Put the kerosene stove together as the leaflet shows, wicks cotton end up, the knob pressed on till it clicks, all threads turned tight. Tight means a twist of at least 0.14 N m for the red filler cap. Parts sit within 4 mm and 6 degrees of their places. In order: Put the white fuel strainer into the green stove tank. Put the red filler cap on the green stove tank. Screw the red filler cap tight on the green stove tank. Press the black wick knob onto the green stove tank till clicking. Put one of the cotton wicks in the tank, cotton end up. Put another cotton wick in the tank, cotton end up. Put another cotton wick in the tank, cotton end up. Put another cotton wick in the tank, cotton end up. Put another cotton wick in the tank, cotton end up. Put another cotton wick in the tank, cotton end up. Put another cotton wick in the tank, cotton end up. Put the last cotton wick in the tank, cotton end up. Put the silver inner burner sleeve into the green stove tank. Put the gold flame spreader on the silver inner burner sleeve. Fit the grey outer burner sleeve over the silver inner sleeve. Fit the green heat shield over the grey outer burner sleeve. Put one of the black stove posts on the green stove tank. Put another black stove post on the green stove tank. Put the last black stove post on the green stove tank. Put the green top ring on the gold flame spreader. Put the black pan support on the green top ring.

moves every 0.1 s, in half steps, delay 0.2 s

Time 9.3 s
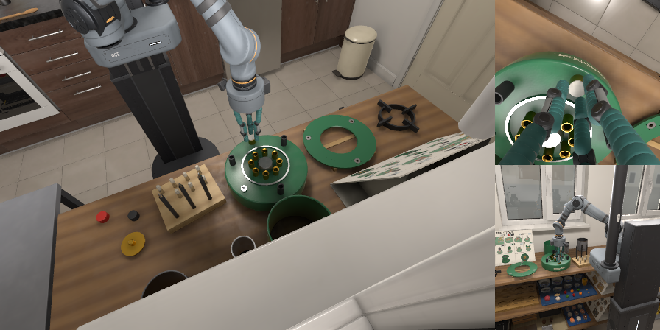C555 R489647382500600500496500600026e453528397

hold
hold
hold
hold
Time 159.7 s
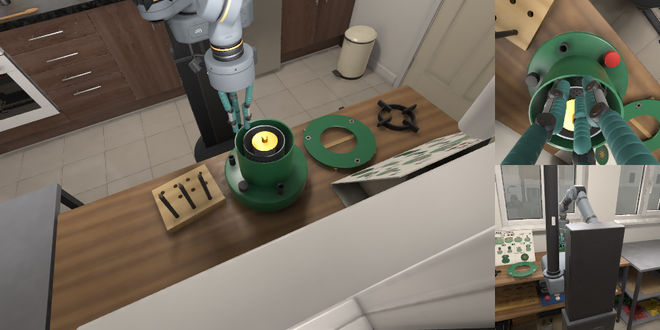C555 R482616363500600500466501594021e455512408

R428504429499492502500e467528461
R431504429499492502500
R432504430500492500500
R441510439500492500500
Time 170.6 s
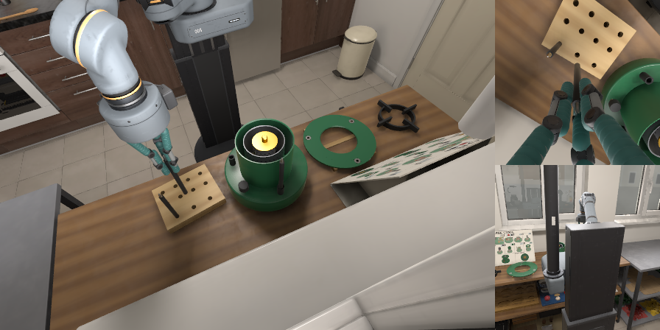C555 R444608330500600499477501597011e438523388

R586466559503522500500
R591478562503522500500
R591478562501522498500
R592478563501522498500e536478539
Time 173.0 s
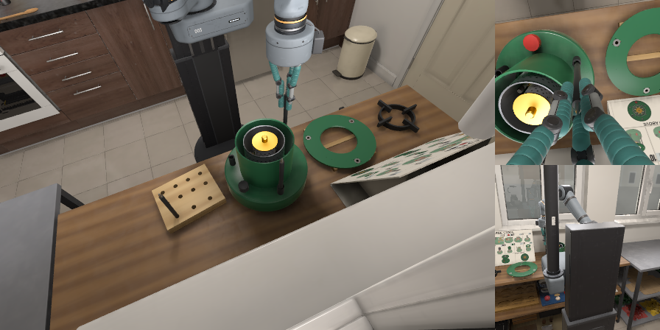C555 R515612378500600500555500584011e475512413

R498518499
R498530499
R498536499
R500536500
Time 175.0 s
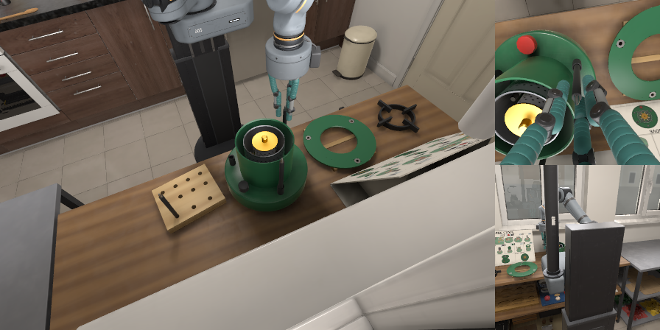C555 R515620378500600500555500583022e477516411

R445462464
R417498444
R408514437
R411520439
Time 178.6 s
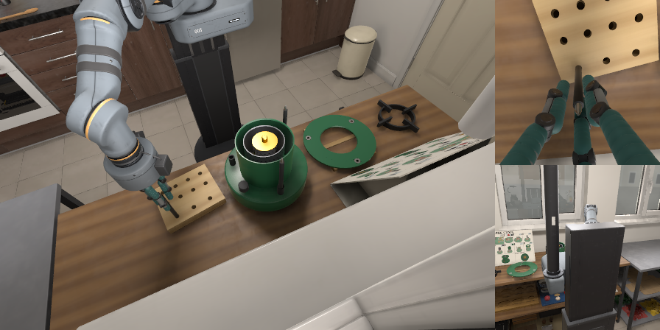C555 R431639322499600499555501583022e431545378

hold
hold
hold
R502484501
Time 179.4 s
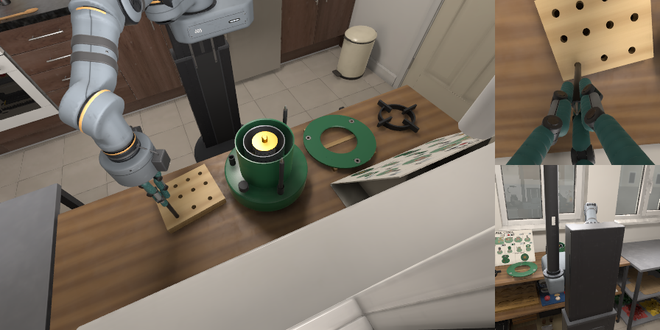C555 R432633322499600499555501583011e432542379

R567464564
R570472567503504500500
R572474568503504500500
R570474567503504500500
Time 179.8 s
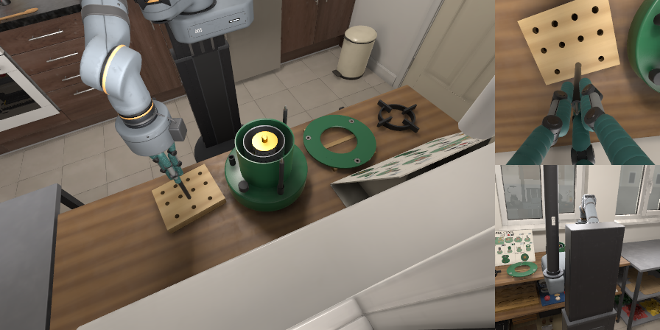C555 R444623334499600499557501582011e436527387

R570474567501504498500
R570474567501506498500e527468545
R570472567
R564474562503504500500
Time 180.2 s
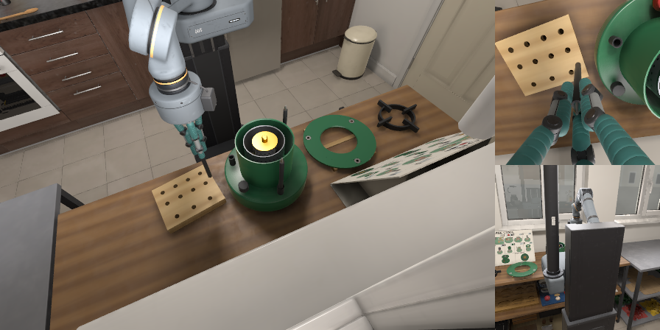C555 R459618349500600498559502580011e443516397

R555480550
R538488533503502500500
R516494515
hold
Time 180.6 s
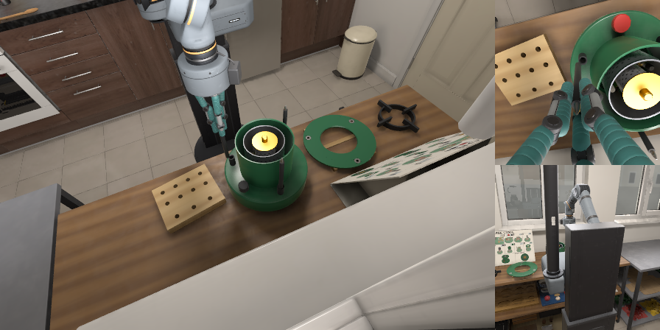C555 R471613360499600499561501579011e448510406

hold
hold
R503510500
R503522500499500502500
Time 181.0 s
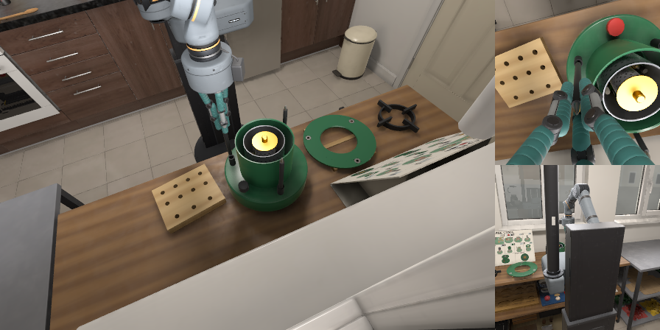C555 R473612362500600500562500579011e449509407

R501530498
R501534498
R500534500
R500532500
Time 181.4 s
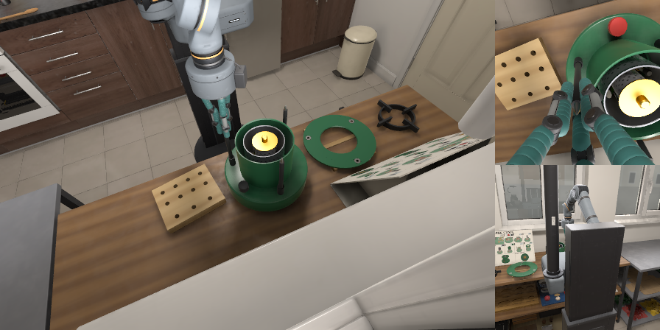C555 R473617361499600499562501579011e450511406

R500528500
R500522500
R500512500
hold
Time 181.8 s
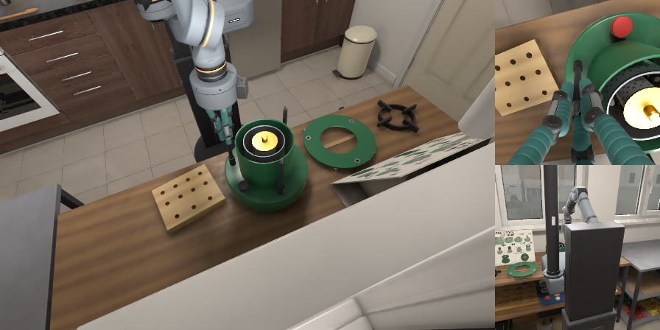C555 R474624361499600499562501579011e452514403

hold
R498506499500500500540
R498504499500500500540
R500502500500500500540
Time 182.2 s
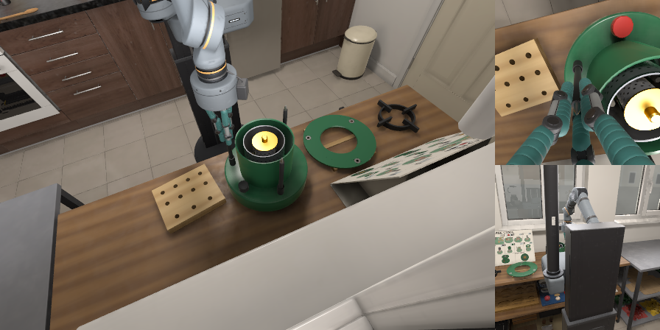C555 R474624361499600499562501579011e452515403

R500498500500500500540
R500500500500500500540
R500500500500500500540
R500500500500500500540
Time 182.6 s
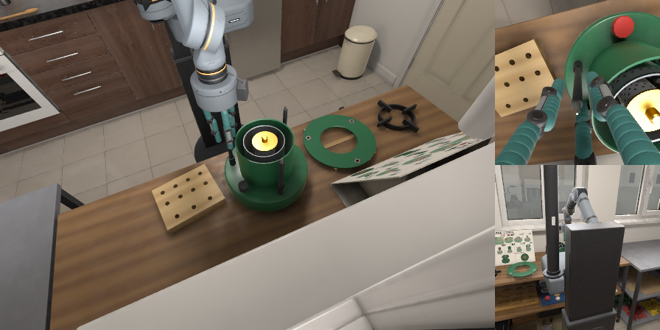C555 R473625361499600499562501579039e452515403

R500500500500500500540
hold
hold
hold
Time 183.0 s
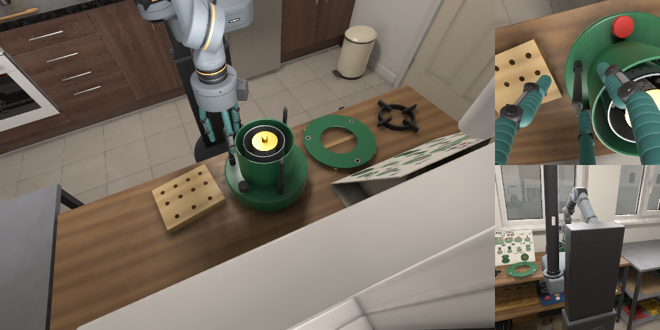C555 R473625361499600499562501579075e452515403

hold
hold
R500498500
R500492500
R500466500
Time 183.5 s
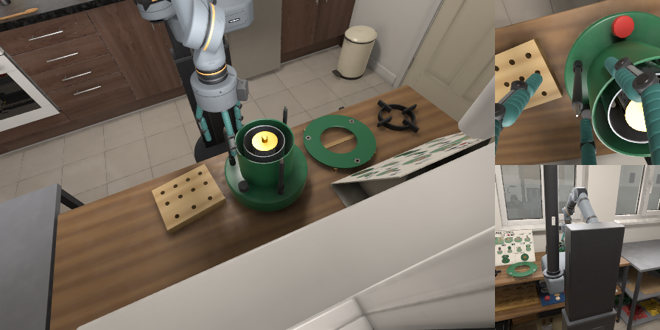C555 R474625361499600499562501579092e452515403

R502436501
R506412505500504500500
R520410513500510500500
R550438527500520500500
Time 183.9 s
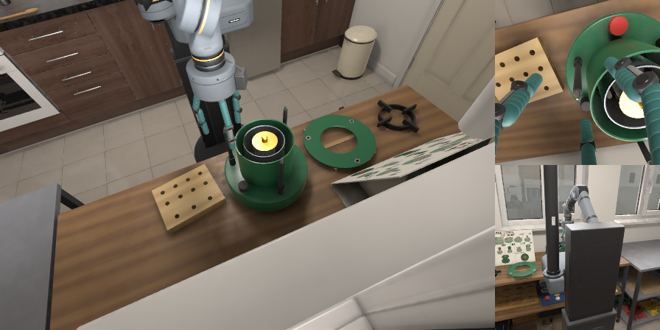C555 R474618361499600499562501579092e451511405

R581472542502528501500
R595496550502532501500
R596506551500532500500e552508516
R594512552501532498500
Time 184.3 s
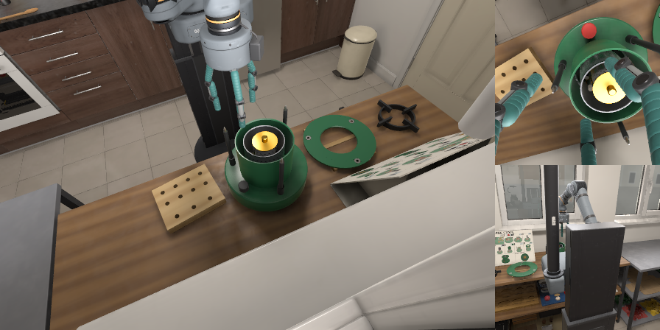C555 R483604367499600499572501569092e454505412

R592512551501534498500
R595512550501534498500
R595514550501532498500
R592520551500532497500
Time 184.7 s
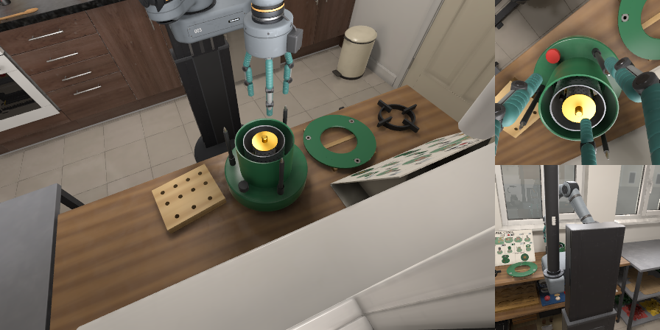C555 R506606379499600499589501546092e466507415

R589528548498532499500
R579548544498532499500
R571566535500532497500
R556582529500534497500
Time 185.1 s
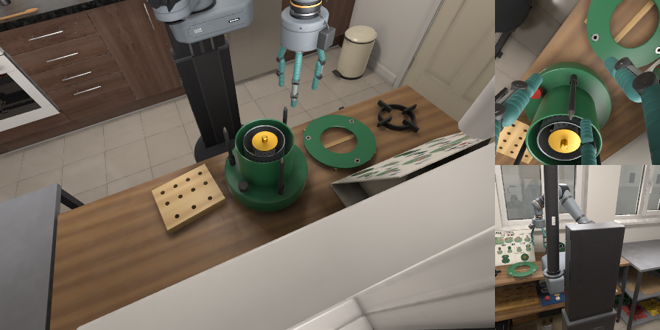C555 R526612390498600499597502523092e481510418

R545592523500534497500e548562499
R532598517500532497500e538570496
R524602511500532497500e535570493
R515604506501532496500
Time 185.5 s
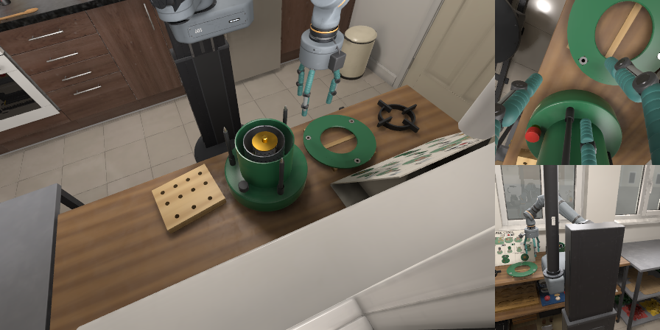C555 R537630396498600499600502498092e494521418

R509604504500532497500
R504590501500528497500
R501572498500522497500
R500542497500514497500
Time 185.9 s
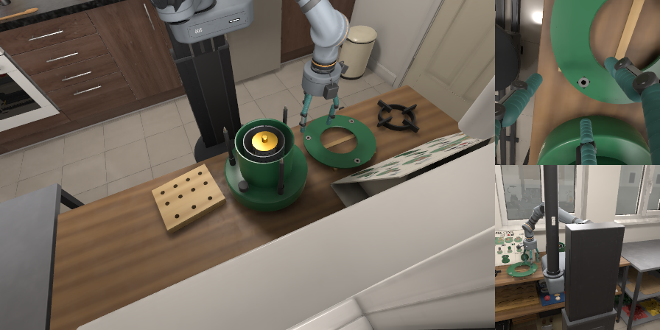C555 R541652398498600500597502474092e502537417

hold
hold
hold
R499510502498500499500
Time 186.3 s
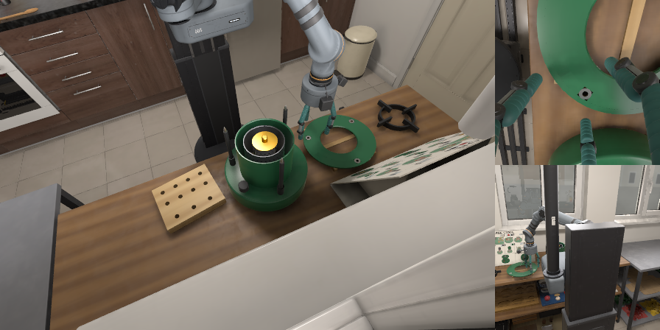C555 R541660397499600500594501466092e504544415

R500522503
R500534503
R502536501
R500526500
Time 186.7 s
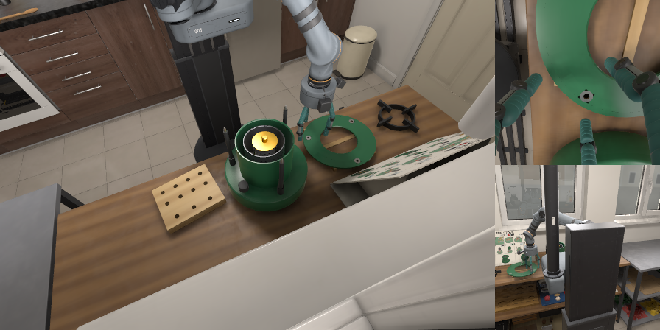C555 R541663398500600499594500466092e504545416

hold
hold
hold
R500500500500502500477
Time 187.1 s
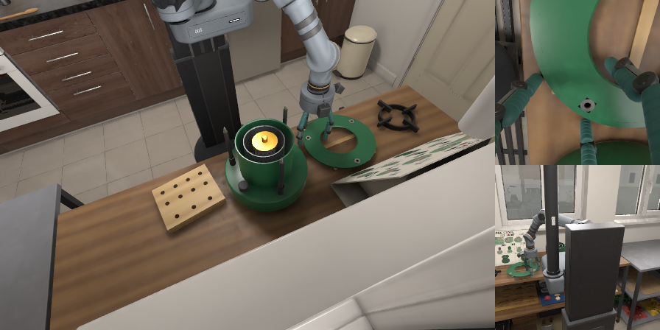C555 R541667398500600499594500466092e505549415

hold
hold
hold
hold
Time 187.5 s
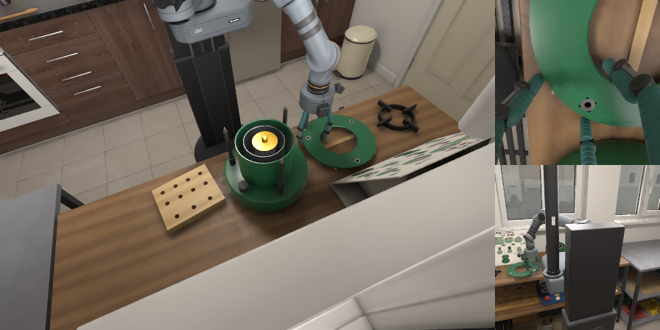C555 R541667398500600499594500465087e505549415

hold
hold
R500500497500500500493
R500494497500500500504
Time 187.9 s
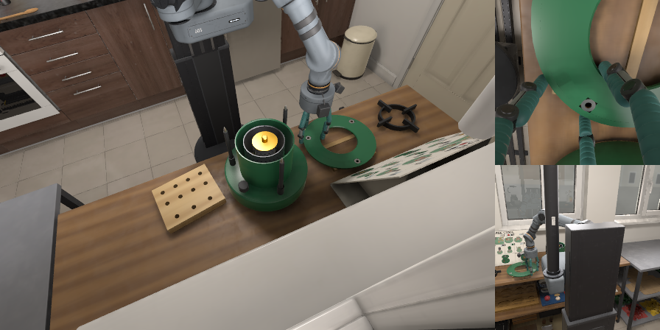C555 R541667398500600499594500466075e505549415

R500466500
R502432501
R502408501
R500396500
